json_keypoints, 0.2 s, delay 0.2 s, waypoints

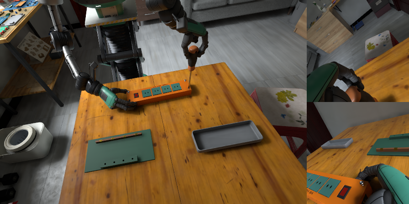R 468 48 704, -20 81 -55, 97 24 0, 68, tips 15 7 124, 23 90 125, 7 89 125, -10 43 56, -22 42 51. L 485 317 898, -5 2 -100, 16 -99 -3, 24, tips 14 -27 124, 23 -65 125, 6 -68 126, -10 -43 56, -21 -38 54. Base. Camera 961 143 1237, -64 0 -77, 13 99 -10
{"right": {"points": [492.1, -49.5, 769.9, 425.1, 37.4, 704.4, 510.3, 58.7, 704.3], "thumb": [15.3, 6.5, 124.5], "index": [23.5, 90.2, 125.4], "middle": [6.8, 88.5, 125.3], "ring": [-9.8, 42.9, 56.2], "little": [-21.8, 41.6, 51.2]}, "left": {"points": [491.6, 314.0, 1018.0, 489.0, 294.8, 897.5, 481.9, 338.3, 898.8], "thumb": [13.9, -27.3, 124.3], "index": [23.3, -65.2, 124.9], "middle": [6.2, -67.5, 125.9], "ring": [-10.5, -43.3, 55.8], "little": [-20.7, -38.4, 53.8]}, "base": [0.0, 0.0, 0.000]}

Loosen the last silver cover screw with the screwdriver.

{"right": {"points": [492.4, -49.3, 769.6, 432.2, 39.3, 704.1, 503.5, 57.2, 704.1], "thumb": [17.8, 36.4, 120.6], "index": [22.2, 73.9, 125.3], "middle": [6.4, 71.7, 122.4], "ring": [-10.1, 42.4, 56.0], "little": [-20.9, 40.2, 52.3]}, "left": {"points": [490.2, 311.3, 1024.1, 482.9, 300.6, 903.8, 487.8, 330.4, 904.6], "thumb": [16.9, -54.4, 115.1], "index": [22.1, -54.5, 121.1], "middle": [5.7, -52.2, 119.9], "ring": [-9.7, -42.5, 56.2], "little": [-19.8, -38.4, 54.0]}, "base": [-0.1, -0.4, 0.000]}
